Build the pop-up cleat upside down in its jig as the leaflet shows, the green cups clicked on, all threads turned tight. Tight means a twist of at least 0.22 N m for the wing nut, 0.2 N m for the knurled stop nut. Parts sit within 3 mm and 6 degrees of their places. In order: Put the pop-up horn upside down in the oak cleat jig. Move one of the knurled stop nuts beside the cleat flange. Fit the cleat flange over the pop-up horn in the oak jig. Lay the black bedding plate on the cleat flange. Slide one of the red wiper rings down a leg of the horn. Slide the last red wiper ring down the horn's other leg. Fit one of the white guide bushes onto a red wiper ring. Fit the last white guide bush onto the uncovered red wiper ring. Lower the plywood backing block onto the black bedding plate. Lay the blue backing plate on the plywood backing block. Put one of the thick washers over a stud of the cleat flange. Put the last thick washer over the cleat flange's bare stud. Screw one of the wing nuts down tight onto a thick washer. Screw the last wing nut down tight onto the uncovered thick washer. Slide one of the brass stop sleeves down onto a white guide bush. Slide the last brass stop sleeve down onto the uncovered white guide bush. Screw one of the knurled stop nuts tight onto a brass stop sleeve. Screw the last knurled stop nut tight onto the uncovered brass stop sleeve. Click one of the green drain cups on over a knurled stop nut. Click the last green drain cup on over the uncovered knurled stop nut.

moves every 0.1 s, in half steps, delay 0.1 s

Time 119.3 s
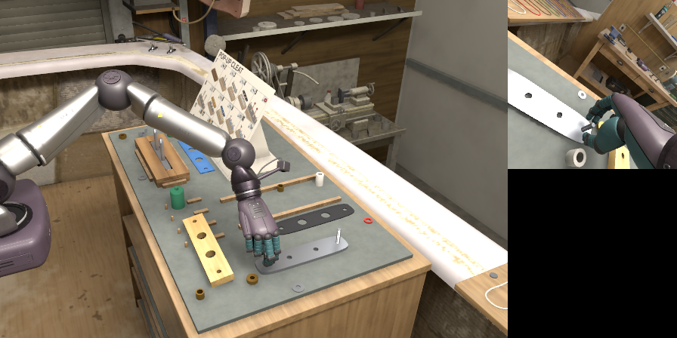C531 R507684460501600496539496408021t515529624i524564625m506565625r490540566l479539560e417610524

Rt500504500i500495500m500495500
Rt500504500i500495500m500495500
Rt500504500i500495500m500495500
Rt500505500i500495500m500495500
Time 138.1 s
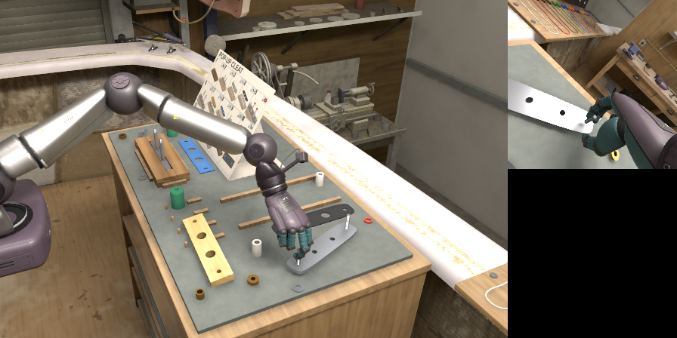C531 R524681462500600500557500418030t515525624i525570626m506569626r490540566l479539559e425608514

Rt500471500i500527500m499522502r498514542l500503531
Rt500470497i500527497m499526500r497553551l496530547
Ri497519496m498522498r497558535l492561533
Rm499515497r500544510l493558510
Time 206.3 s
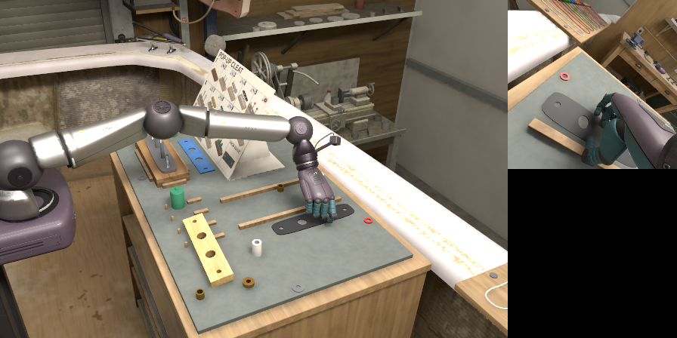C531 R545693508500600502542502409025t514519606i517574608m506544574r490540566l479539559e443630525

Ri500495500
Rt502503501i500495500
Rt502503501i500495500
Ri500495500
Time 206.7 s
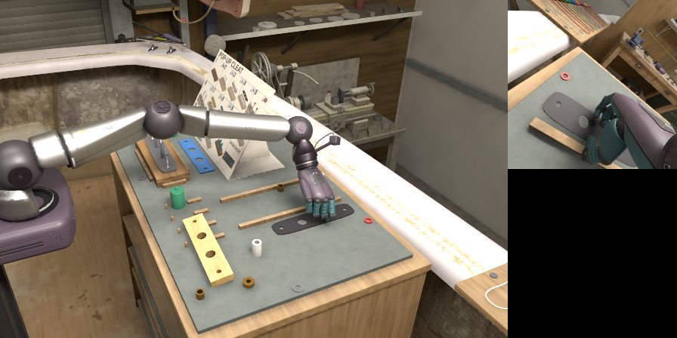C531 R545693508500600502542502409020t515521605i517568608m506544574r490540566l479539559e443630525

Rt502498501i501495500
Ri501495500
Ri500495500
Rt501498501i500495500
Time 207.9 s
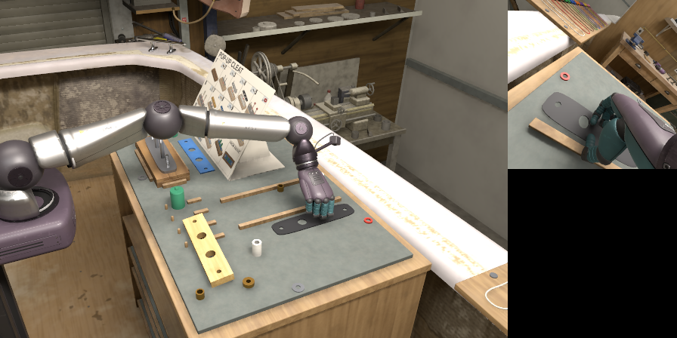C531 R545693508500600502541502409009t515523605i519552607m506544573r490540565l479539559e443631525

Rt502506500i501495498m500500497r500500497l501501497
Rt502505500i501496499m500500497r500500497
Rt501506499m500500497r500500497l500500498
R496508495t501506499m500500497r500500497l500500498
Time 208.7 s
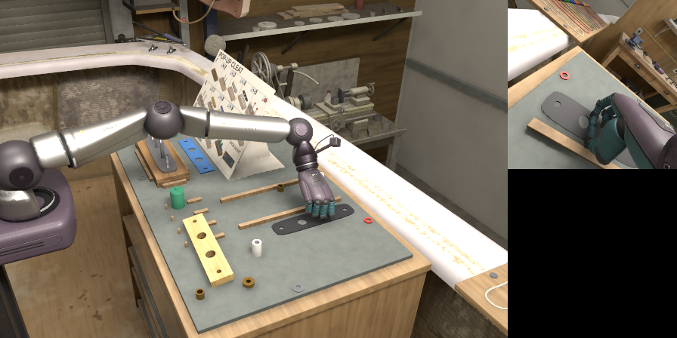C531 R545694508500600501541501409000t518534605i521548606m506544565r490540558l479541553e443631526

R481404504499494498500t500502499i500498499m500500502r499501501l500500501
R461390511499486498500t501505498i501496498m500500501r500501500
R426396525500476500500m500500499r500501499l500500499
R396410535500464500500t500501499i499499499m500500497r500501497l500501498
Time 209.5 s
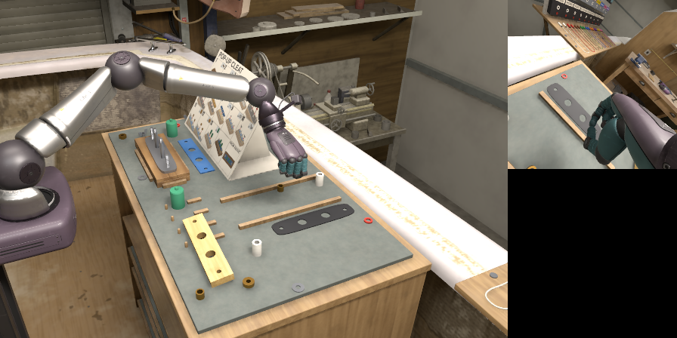C531 R523667517501600501564500424000t518534606i520549607m506544565r490542557l478541552e418605544

R348434550498448501500t500505498i501496497m500500501r500500501l500499501e335388505
R349438552500448503500i501496497m500500499r500501498l500500499e338394486
R351444561500448503500t500503499i500498499m500500497l500501498
R353452567500448503500t500498501i499501501m500500497r500501497l500501498
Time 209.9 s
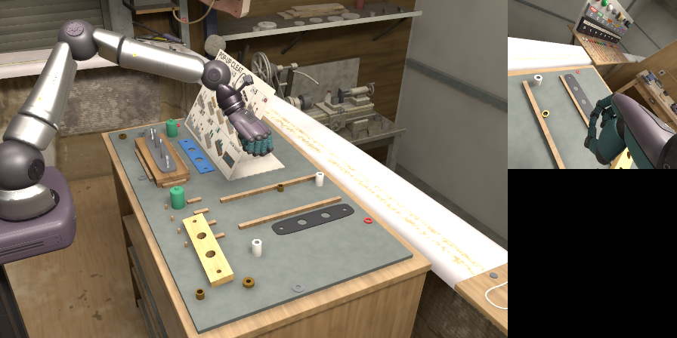C531 R500656526501600500583500445000t518536605i521547606m506544566r490542558l478541553e392587548

R355466580501448502500m500501500r499500500l501500500
R359478592501446502500m500500502r500499502l501499501
R366492602501448502500t500501499i500499499m500500503r500499503l501499502
R372502610500448503500t501504498i501496498m500500501r500500501l500500501
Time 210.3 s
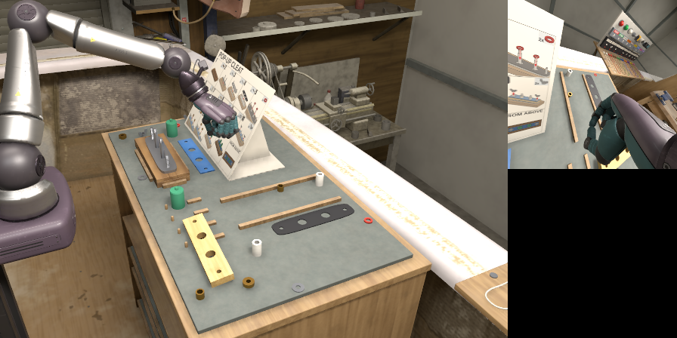C531 R478651539500600501596500471000t518534606i520548607m506544565r490542558l479541553e368573540

R377512616498448501500t501505498i501496498m500500499r500501499l500501499
R380518621500450500500t500503499i500498499m500500497r500501497l500501498
R382520622501450502500t500498501i499502501m500501498e436492468
R383520621501450502500m500500501r499500500l501500500
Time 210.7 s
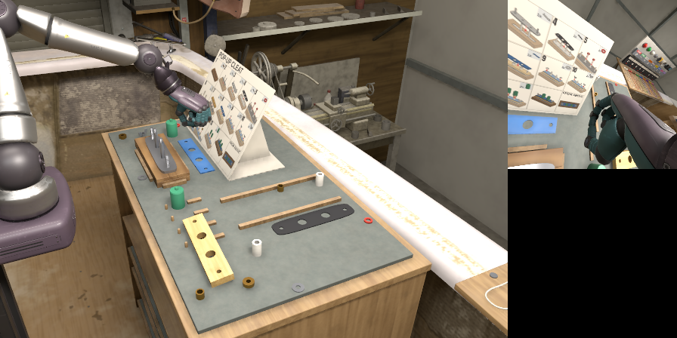C531 R459652558500600500600500498000t518536605i521547606m506544564r490543557l478541552e353569532

R383520621501450502500i499501500m500500503r500499502l500499502
R383522621501450502500t500502499i500498499m500499503r500499503
R395530610501456502500t501505498i501496497m500500501r500500501l500500501
R412540593501462502500i501496497m500500498r500501499l501501499
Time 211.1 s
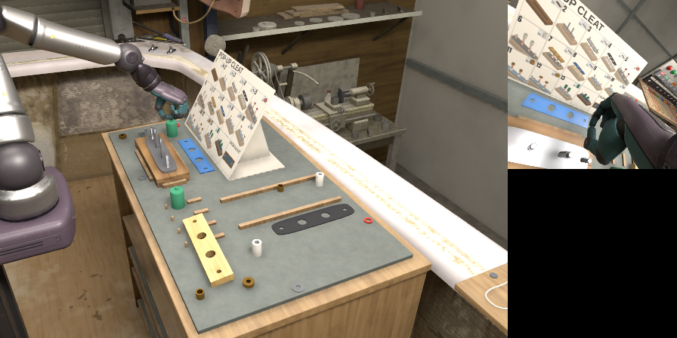C531 R441656578499600500597501525000t518535605i520548606m506544566r490542559l478541554e345568528

R441552561501474502500t500503498i500498498m500500497r500501497l501501498
R467558532t500498501i499501501m500500497l500501498
R487548510t500498501i499501501m500500501r500499500l500499500
Rr500499502l500499502
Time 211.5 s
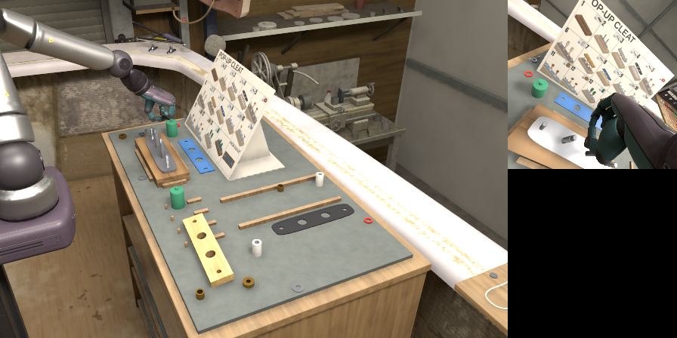C531 R431664588499600500592501538000t518535605i520548606m506544563r490543557l478542552e344569529

R499512498502500499500t500501499i500499499m500500503r500499503
Rt501504498i501496498m500500501r500500501
Rt501505498i501496498m500500499r500501499l500501499
Rt500503499i500498499m500500497r500501497l500501498
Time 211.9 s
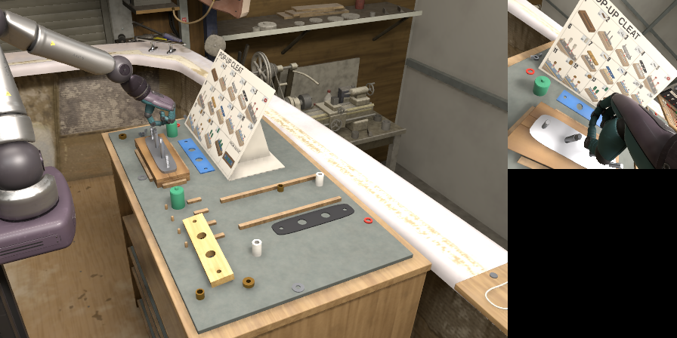C531 R431667588499600500592501539000t518535605i521548606m506544566r490541559l478541554e345570531

Rt500498501i499502501
Rm500500501r499500500l501500500
R500498497i499501500m500500503r500499502l501499502
Rt500502499i500498499m500500503r500499503
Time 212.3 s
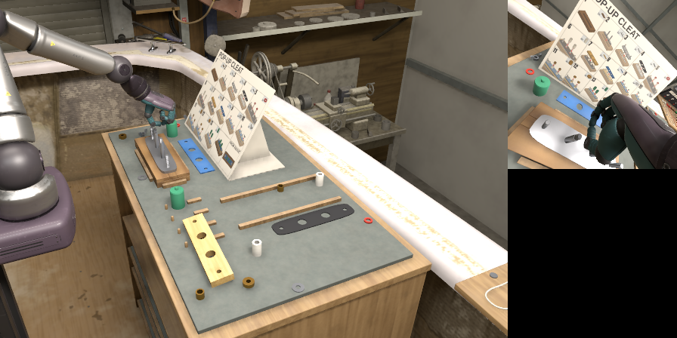C531 R431667588499600500592501539000t518535606i520549607m506544564r490542557l478542552e345570531

Rt500505497i500496497m500500501r500500501
R500498497m500501498r500501498l500500499
Rt500502499m500500497l500501498
Rt500498501i500501501m500500497r500501498
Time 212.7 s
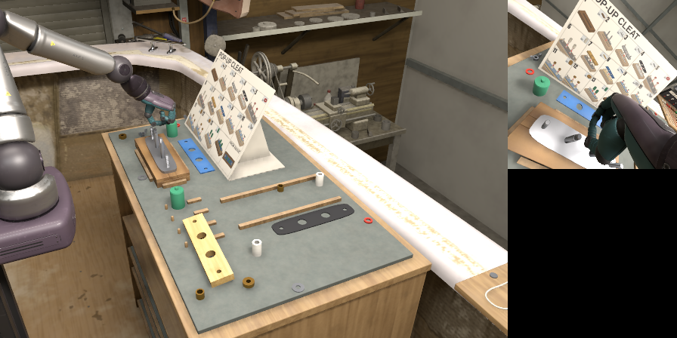C531 R431667588499600500592501539000t518536604i520548606m506545565r490542558l478541553e345570531

Rm500500501r499500500l501500500
Rm500500503r500499502l501499501
R502490496t500498501i500502501m500500502
R508468491t499492505i498512505m500500502r500498503l501499502
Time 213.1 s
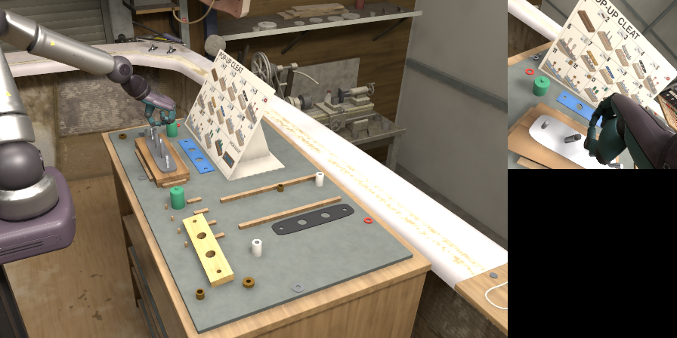C531 R431667588499600500592501539000t518534605i520549607m507544566r490542558l479541553e345570531

R528454477t497483507i496526507m500500506r500497504l501499505
R560458450t497482506i496530506r500499506l500499505
R594476425500498500500t497487502m500500506
R619494409t499492501r500501503l500500502
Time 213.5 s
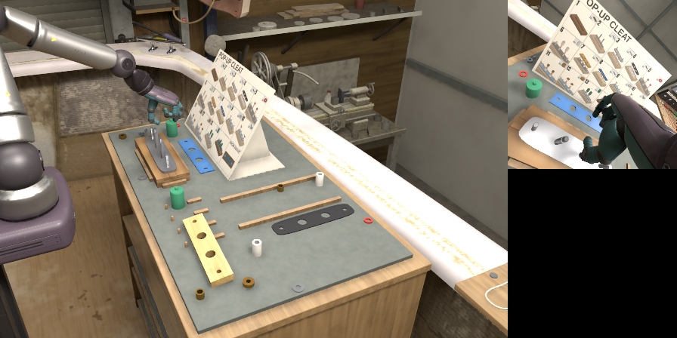C531 R437661584499600500592501539029t515516613i516577614m507544572r490540564l479539558e347567528

R629504402
R632508400l500500501
R632510400t501500500
R634510398t501500500e621486468
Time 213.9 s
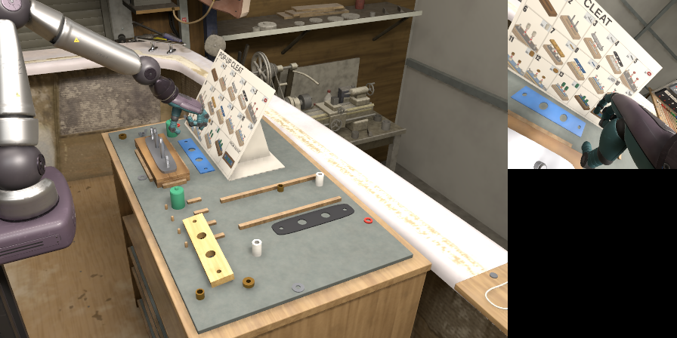C531 R456662569499600500592501539037t514511613i515582614m507544574r490540566l479539559e364561523

R634510398e621494465
R634510396e620500461
R633510397500498497500e619506456
R633510394
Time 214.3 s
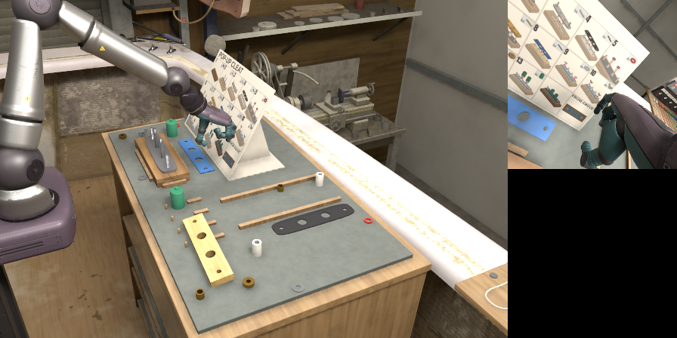C531 R477664554499600500592501540037t515511613i515582614m507544574r490540566l479539559e384560518

R634510396
R634510396
R634512396
R633512397
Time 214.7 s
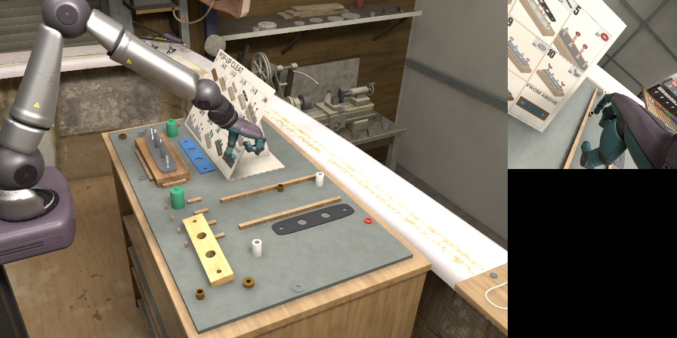C531 R498665538500600500591501541037t515511613i515582614m507544574r490540566l479539559e402562511

R633512397
R631512398e601556462
R631514398502498499500e600564461
R628518400
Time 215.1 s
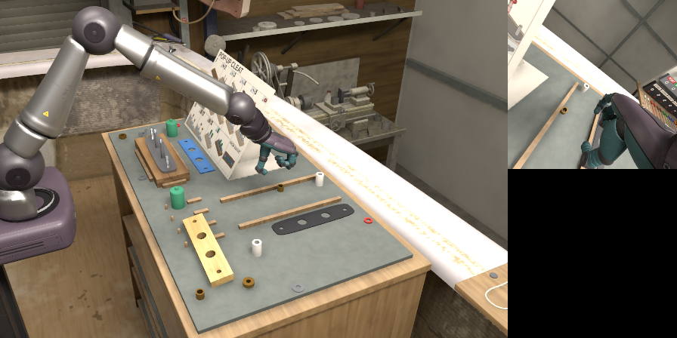C531 R517667524499600500591501541037t515511613i515582614m507544574r490540566l479539559e418569504

R618530408
R599554422
R572574442
R543584463
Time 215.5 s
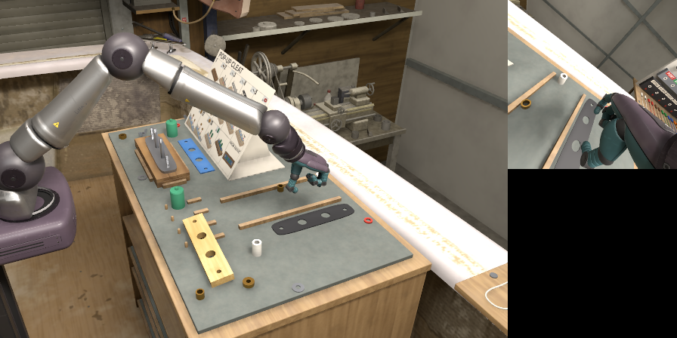C531 R537673508499600500591501541037t515511613i515582614m507544574r490540566l479539559e433580497

R521574482
R507548492
hold
hold
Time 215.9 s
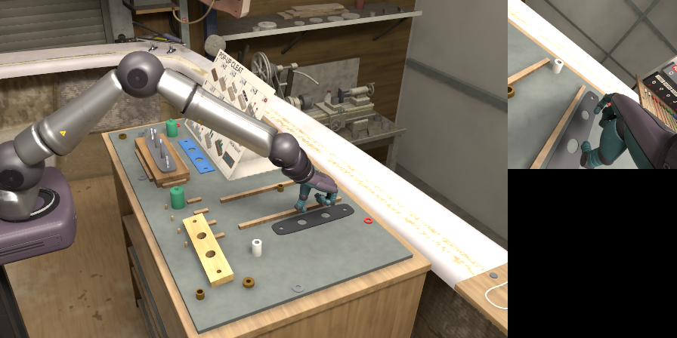C531 R542684505500600500591500541037t515511613i515582614m507544574r490540566l479539559e441589494

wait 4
R497498500
R496498501
hold
hold
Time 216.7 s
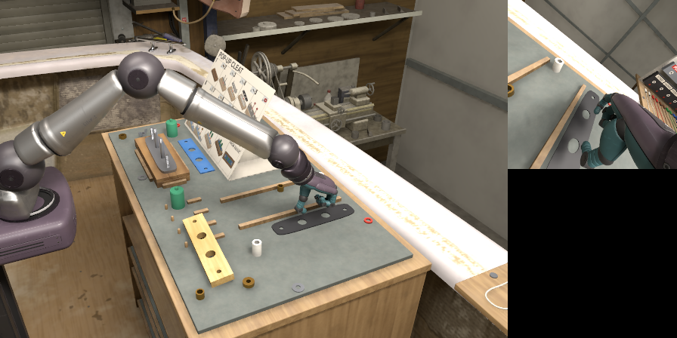C531 R541685505500600500591500541037t515511613i515582614m507544574r490540566l479539559e441589493

hold
hold
R498518501
R498538504
R498550504
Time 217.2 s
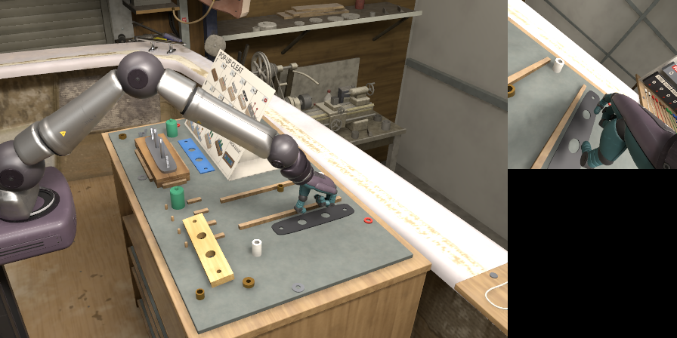C531 R541685505500600500591500541037t515511613i515582614m507544574r490540566l479539559e441589493

R498546501499500498500
R501532494
R502518486
R508506477
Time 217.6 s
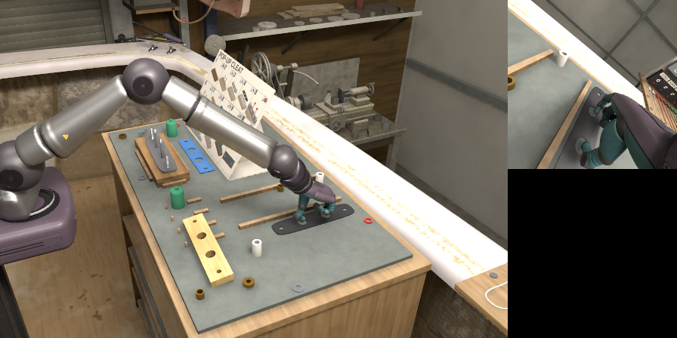C531 R541693505500600500591500541037t515511613i515582614m507544574r490540566l479539559e443593493

R509502476
R508498477
R505492484t499500500i499501500
R503478490
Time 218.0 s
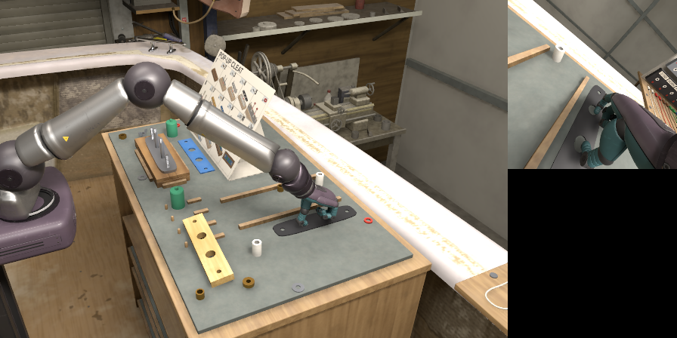C531 R543693502501600500591500541037t516511613i515582614m507544574r490540566l479539559e444594491

R500466497
R499468498
R497480500
hold
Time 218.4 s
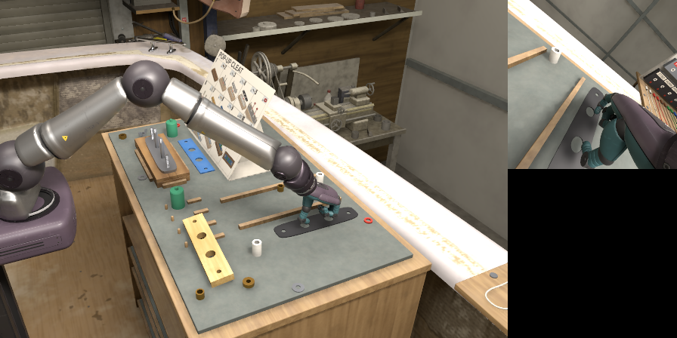C531 R543690501500600500591500541037t515511613i515583614m507544574r490540566l479539559e443593490

hold
hold
R495510504500502500500
R495522506500504500500
R495528506e508516514
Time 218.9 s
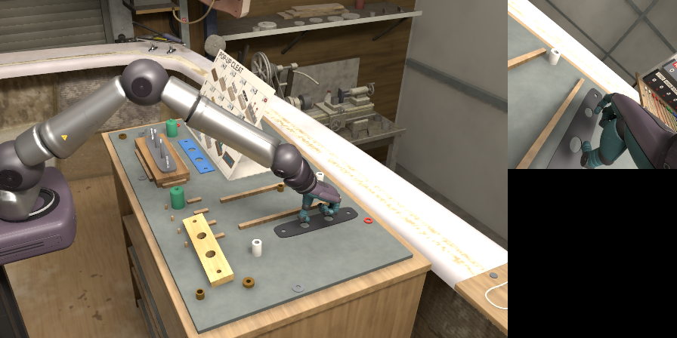C531 R543689501501600500591500541037t515511613i515583614m507544574r490540566l479539559e443592491

R498524501
R503514490
R505508484
R508502477
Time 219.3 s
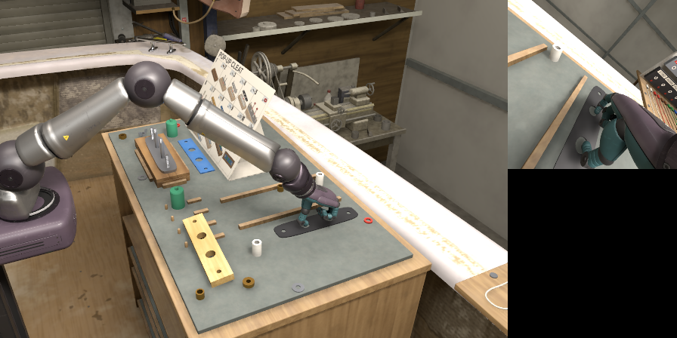C531 R543693501500600500592500540037t515511613i515583614m507544574r490540566l479539559e444594492

R509500476
R506494481
R503488490i501500500
R499476496
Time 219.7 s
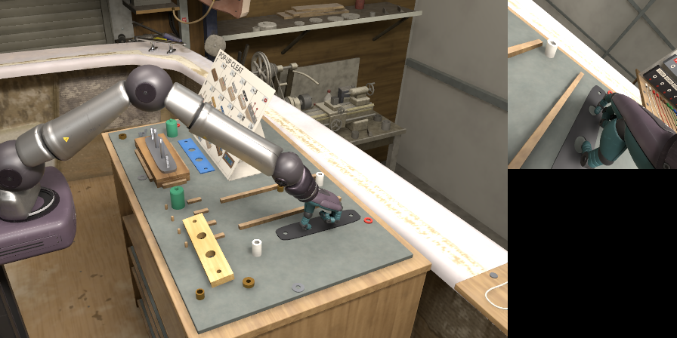C531 R545693498500600500592500540037t515511613i515583614m507544574r490540566l479539559e445595490

R499466498
R498470501
R498480501
hold
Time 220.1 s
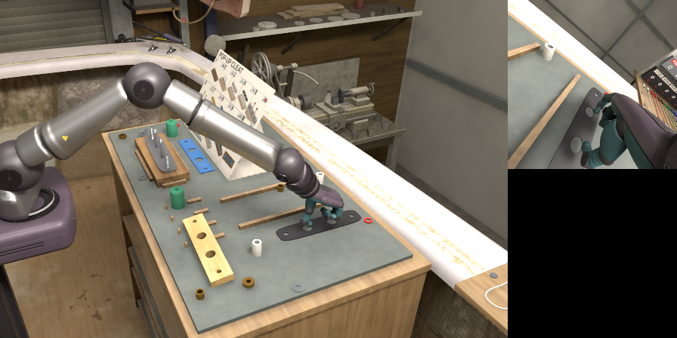C531 R545689498500600500592500540037t515511613i516583614m507544574r490540566l479539559e444594490

hold
hold
R497484500
R497470500
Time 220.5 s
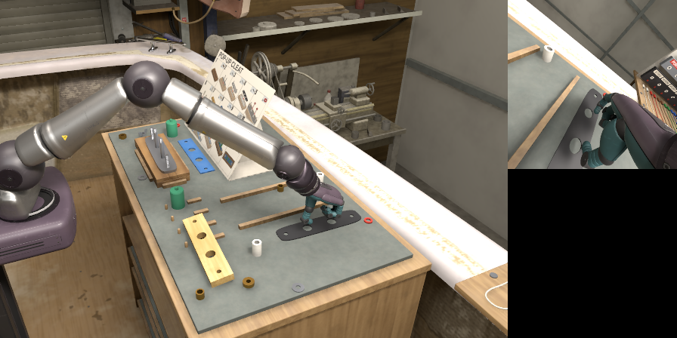C531 R545688498500600500592500540037t515511613i516583614m507544574r490540566l479539559e444593490

R497456500
R497454500
R497464500
hold
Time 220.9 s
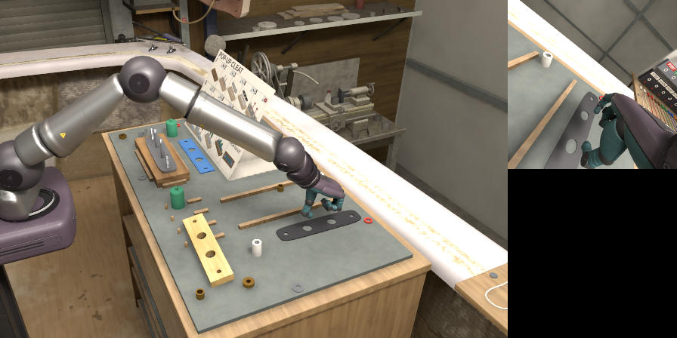C531 R545682498500600500592500540037t515511613i516583614m507544574r490540566l479539559e442591491

hold
hold
hold
B500499500
B500493500
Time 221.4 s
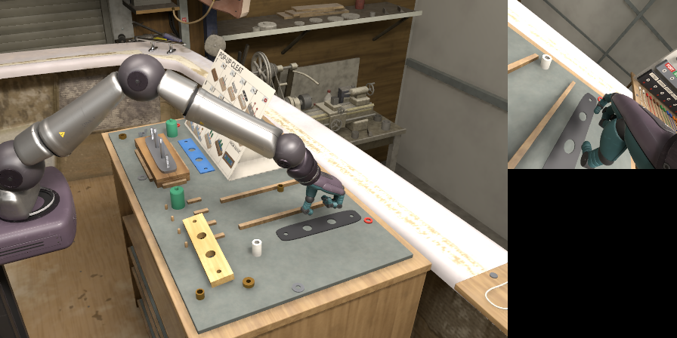C531 R545681498500600500592500540037t515511613i516583614m507544574r490540566l479539559e442590491

B500481500
B500467500
B500454501
B500445501
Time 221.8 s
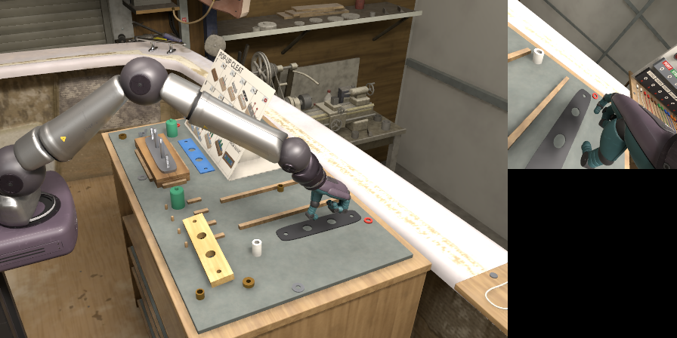C531 R548681490500600499592500540037t515511613i516583614m507544574r490540566l479539559e444590485

B501438501
B501435500
B501434501
B500436501
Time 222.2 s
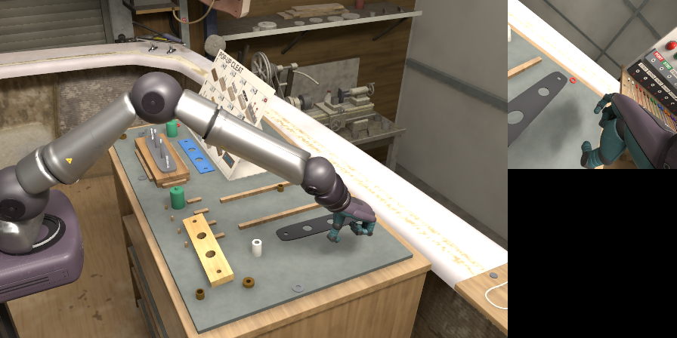C531 R559681467500600500592500540037t515511613i516583614m507544574r490540566l479539559e455590463

B500442501
B500452500
B501464500
B501476500
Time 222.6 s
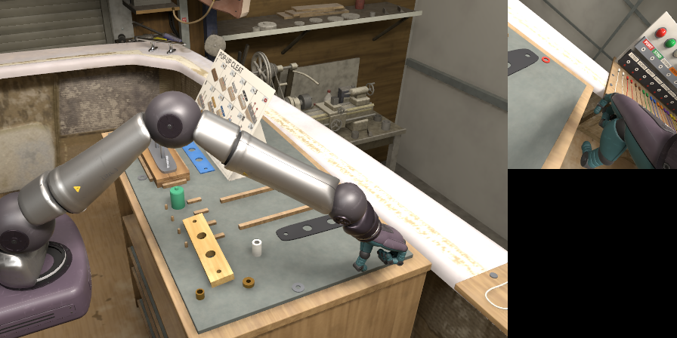C531 R569681446500600500592500540037t515511613i516583614m507544574r490540566l479539559e465590441

B500489501
hold
hold
hold
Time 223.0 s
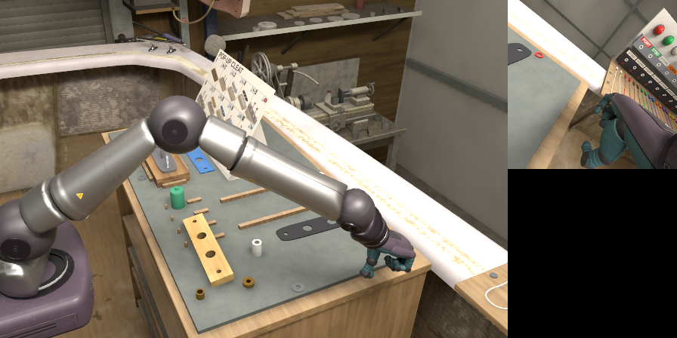C531 R570681443500600500591500540037t515511613i516583614m507544574r490540566l479539559e467590435

hold
hold
hold
hold
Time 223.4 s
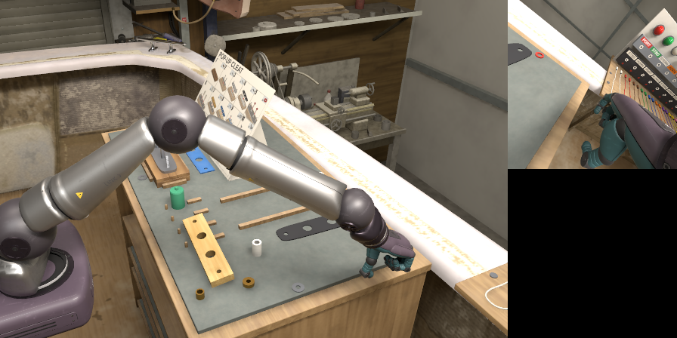C531 R571681443500600500592500540037t515511613i516583614m507544574r490540566l479539559e467590435

R490484513500488500500
R480474530500476500500
R466476555500454500500
R453488577500438500500
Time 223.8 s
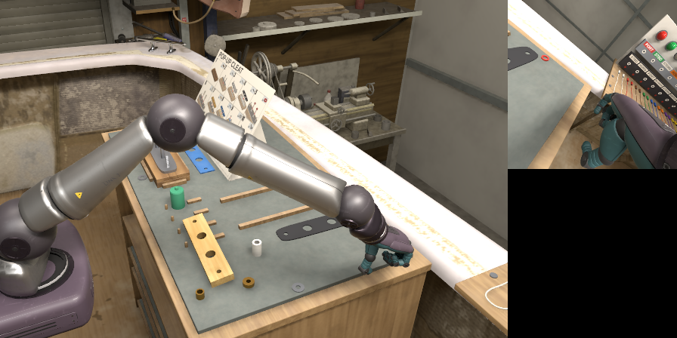C531 R569679445500600500588500547037t515511613i516583614m507544574r490540566l479539559e467589435

R446498592500424500500
R441502598500418500500
R439504600500416500500
R439506600503418500500
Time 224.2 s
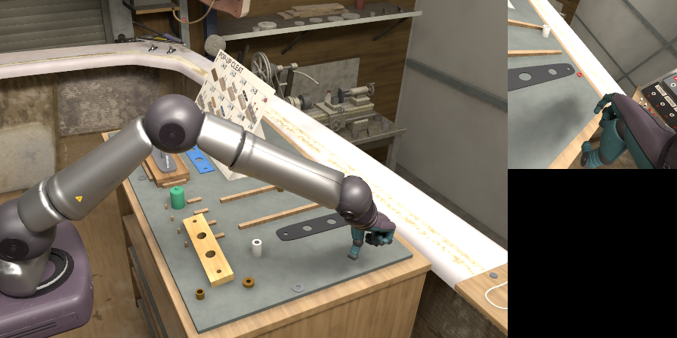C531 R562678457500600499568500574037t515511613i516583614m507544574r490540566l479539559e467588432

R441506601503418500500
R441506601501418502500e522542526
R441506601501416502500e520548537
R438506601501416502500
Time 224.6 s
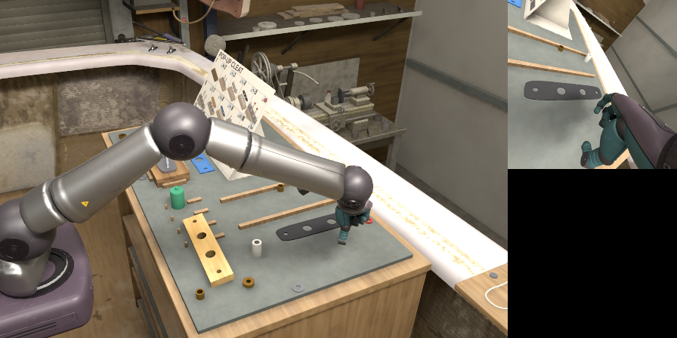C531 R552680475501600500523500597037t515511613i516583614m507544574r490540566l479539559e469592433

R439506600501418502500i499500500
R441508596500420500500
R449520580500434500500
R461530561500448500500
